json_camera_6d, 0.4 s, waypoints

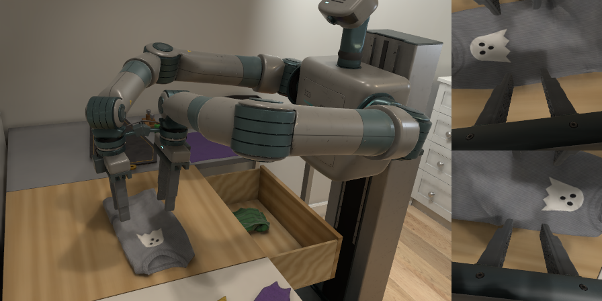R -257 147 1053, 2 89 46, 45 40 -80, 46. L -155 130 1102, -15 92 37, -46 -40 80, 46. Base. Camera 1423, 6 -91 -42
{"right": {"position": [-0.257, 0.147, 1.053], "rotation": [0.892, -0.225, 0.392, 0.452, 0.400, -0.798], "gripper": 0.046}, "left": {"position": [-0.155, 0.130, 1.102], "rotation": [-0.877, 0.052, -0.477, -0.457, -0.398, 0.796], "gripper": 0.046}, "base": [0.000, 0.000, 0.000]}

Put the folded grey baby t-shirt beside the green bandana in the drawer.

{"right": {"position": [-0.263, 0.190, 1.084], "rotation": [0.895, -0.222, 0.386, 0.444, 0.393, -0.805], "gripper": 0.046}, "left": {"position": [-0.161, 0.174, 1.133], "rotation": [-0.883, 0.057, -0.465, -0.448, -0.398, 0.801], "gripper": 0.046}, "base": [0.000, 0.000, 0.000]}
